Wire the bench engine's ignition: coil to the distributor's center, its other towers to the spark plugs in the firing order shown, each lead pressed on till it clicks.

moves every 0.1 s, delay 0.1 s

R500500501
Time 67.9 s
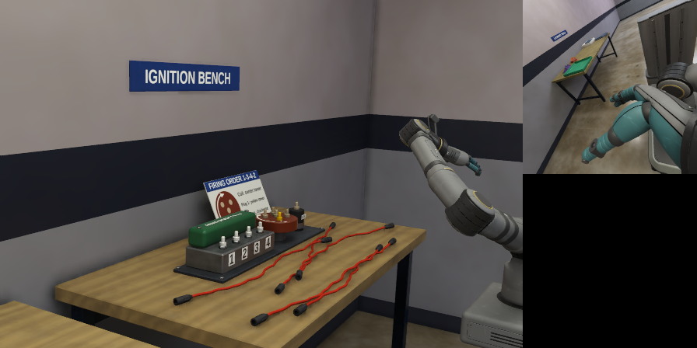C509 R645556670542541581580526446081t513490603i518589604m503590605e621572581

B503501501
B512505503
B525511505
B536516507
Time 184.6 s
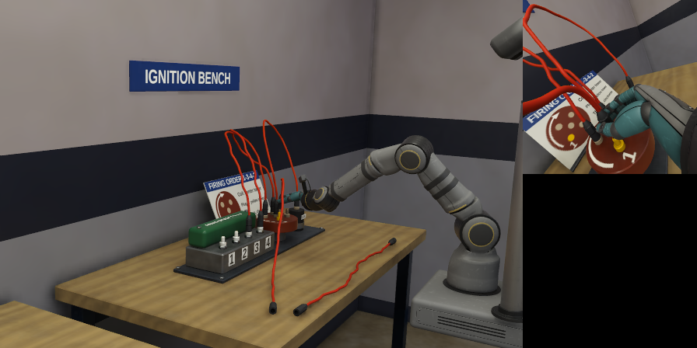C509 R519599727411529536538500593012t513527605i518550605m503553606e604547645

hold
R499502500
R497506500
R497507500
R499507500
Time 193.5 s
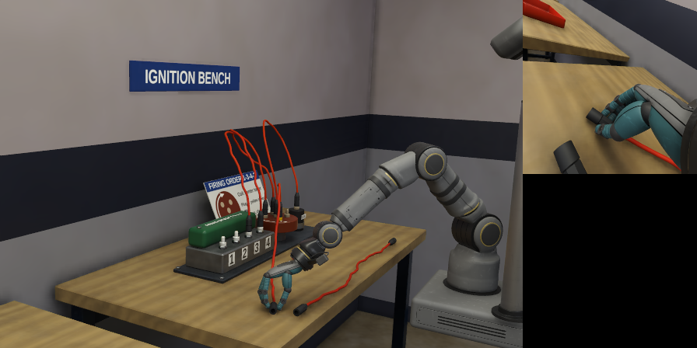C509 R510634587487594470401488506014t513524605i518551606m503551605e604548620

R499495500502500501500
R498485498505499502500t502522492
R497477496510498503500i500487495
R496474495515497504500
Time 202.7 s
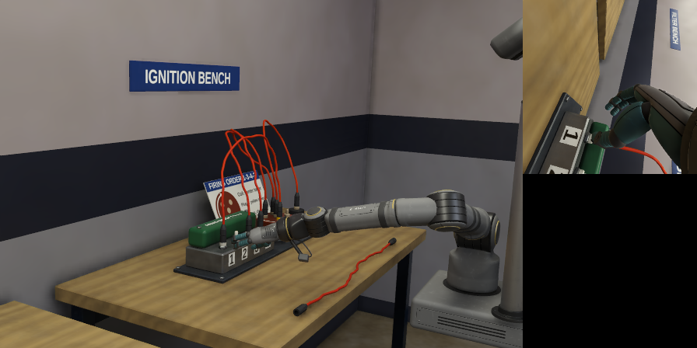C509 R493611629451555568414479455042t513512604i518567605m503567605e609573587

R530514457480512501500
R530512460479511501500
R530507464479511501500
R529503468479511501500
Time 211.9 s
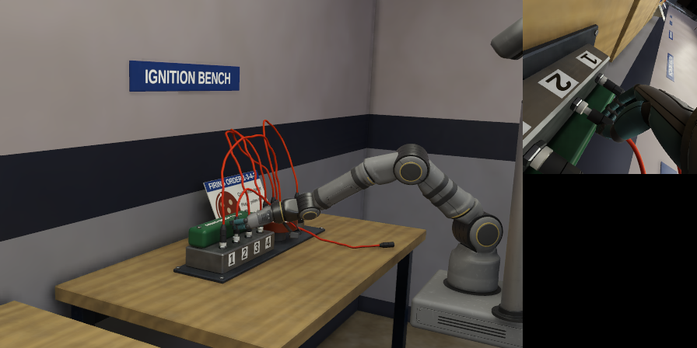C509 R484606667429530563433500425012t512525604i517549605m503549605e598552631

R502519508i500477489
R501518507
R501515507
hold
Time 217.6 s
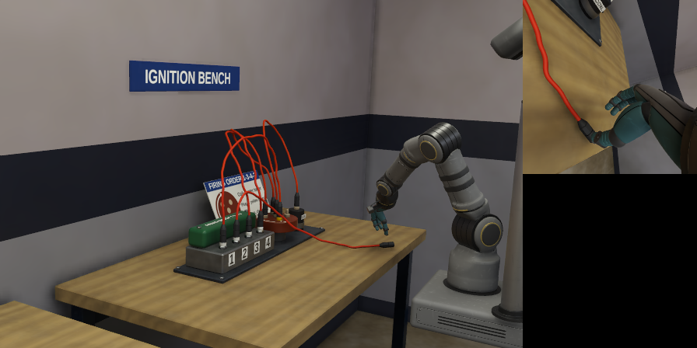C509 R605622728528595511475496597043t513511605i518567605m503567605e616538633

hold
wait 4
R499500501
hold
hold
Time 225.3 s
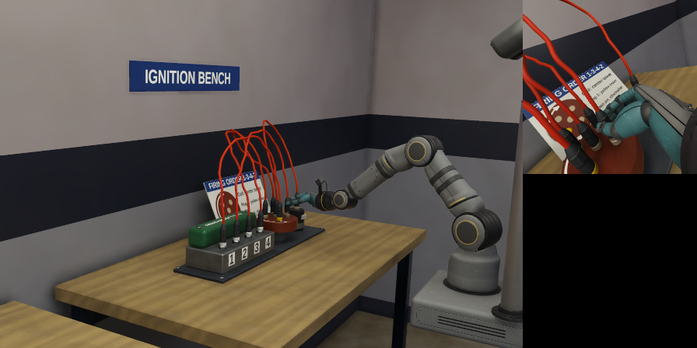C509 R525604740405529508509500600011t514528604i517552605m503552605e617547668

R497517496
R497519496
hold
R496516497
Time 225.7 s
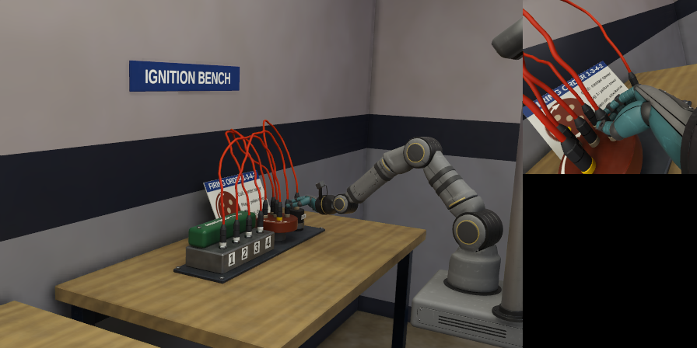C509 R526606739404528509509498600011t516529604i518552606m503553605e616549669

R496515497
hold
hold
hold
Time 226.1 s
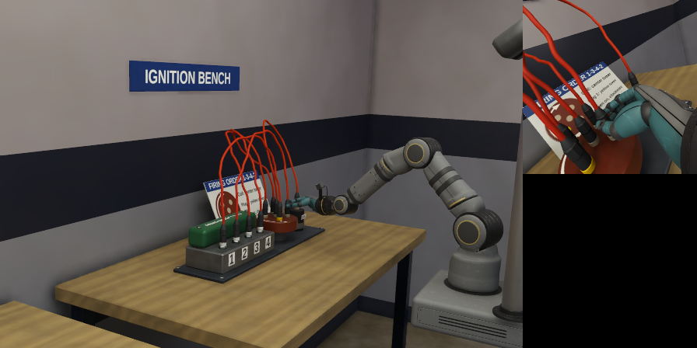C509 R526606739404527509509498600011t516529604i518553606m503553605e615549669

hold
hold
hold
hold
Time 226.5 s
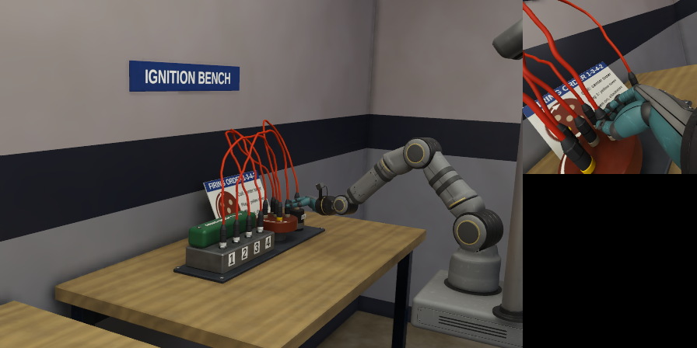C509 R526606739404527509509498600011t516529604i518553606m503553605e615549669

hold
hold
R498504499
R500496500
R500495500
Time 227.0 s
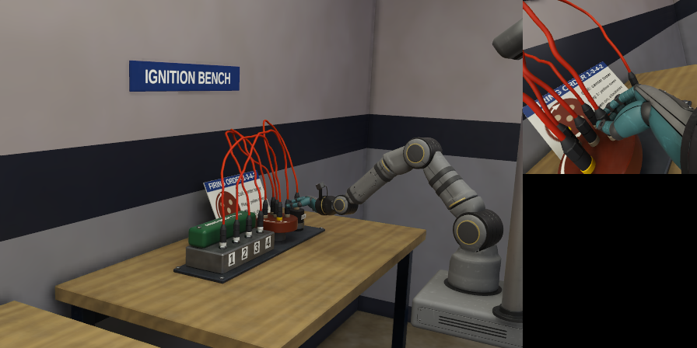C509 R526606739404528509509498600011t516529604i518553606m503553605e615549669

hold
R500498500t505532483
hold
hold
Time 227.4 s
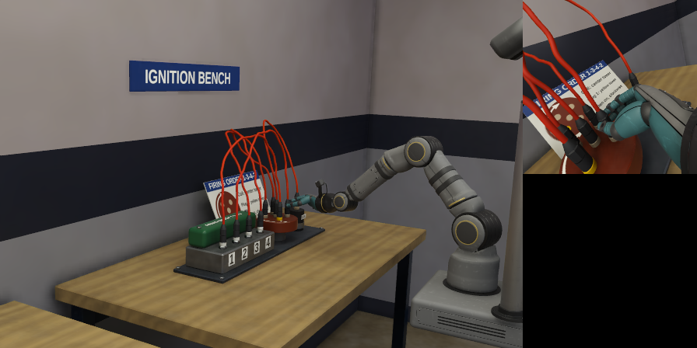C509 R525605739405530508509500600011t513529604i517552606m503553605e616548668

R500500500t503517494i500487496m501494498
Rt501500500i500500501m500499500
Rt500499500i500501500m500501500
Rt500499500i500502500m500502500
Rt500499499i500502499m500502499
R502500500t500498499i500502499m500503499
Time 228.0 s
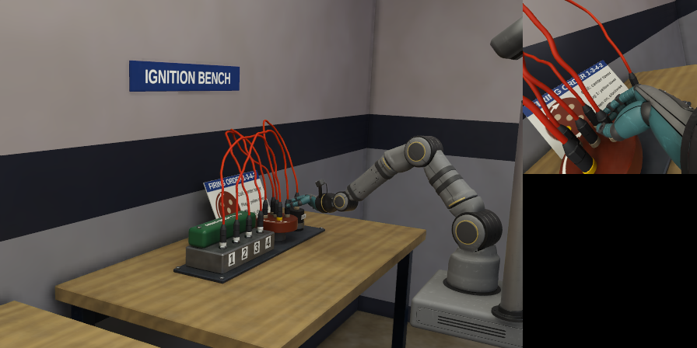C509 R525605739405529508509500600016t513526604i517555606m503555605e617548668

R512495498t500491500i500508499m500508500
R524488497t500486501i500512500m500513501
R538483494i500509500m500509500
R546481491t500493500m501504500
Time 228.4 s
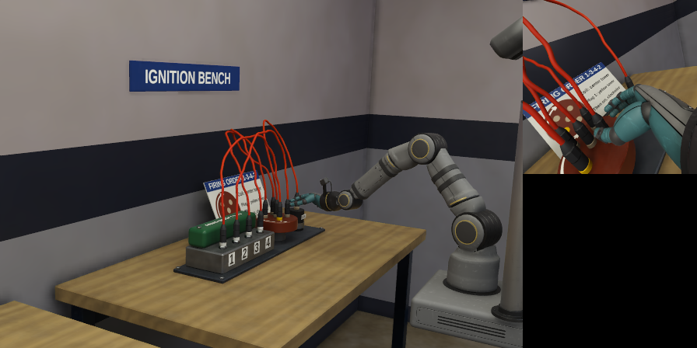C509 R530603738405529508509500600036t513516605i517564605m503565606e619546667

R548479485
R545477481
R540478482
R534482486
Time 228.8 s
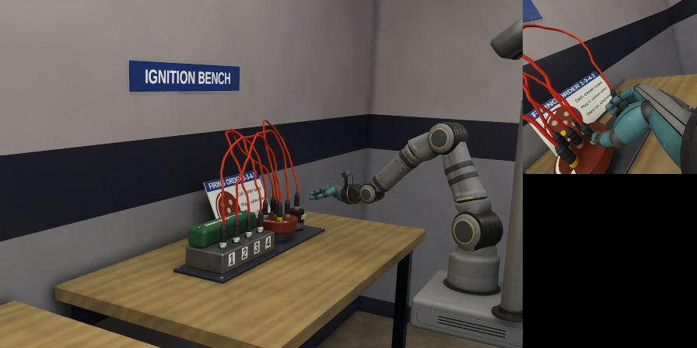C509 R547595734405529508509500600042t512512604i517567605m504567605e630537660

R522489492
hold
hold
hold
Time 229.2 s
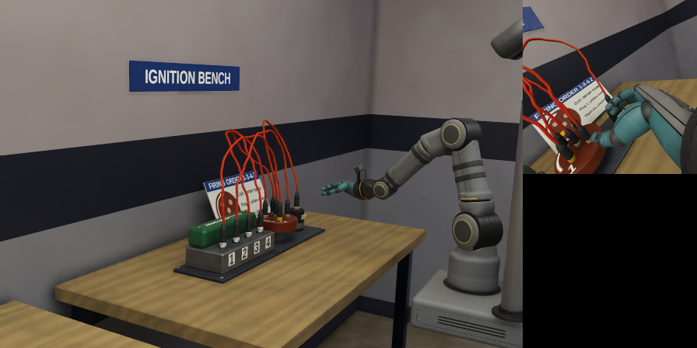C509 R554591731405529508509500600042t512512604i517567605m504567605e636533652

hold
hold
hold
hold
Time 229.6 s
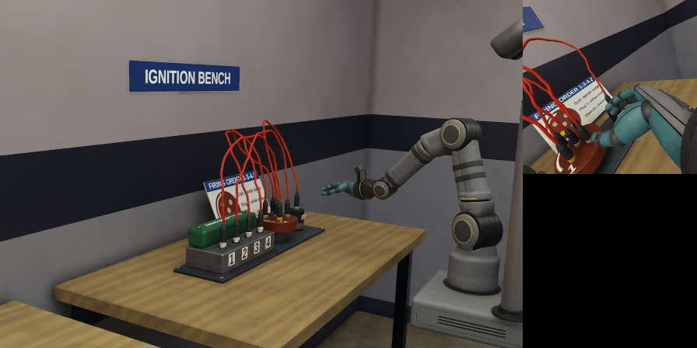C509 R554591731405529508509500600042t512512604i517567605m504567605e636533652

hold
hold
hold
hold
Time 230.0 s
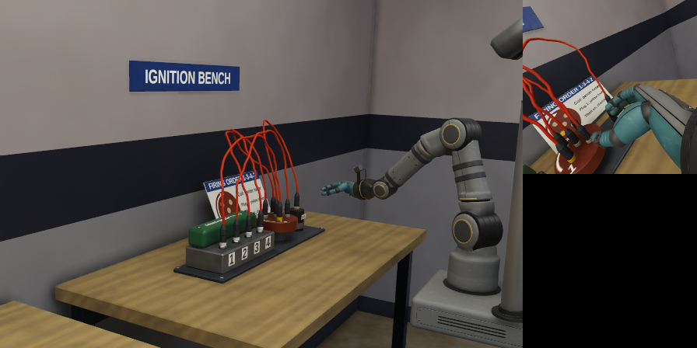C509 R554591731405529508509500600042t512512604i517567605m504567605e636533652

done
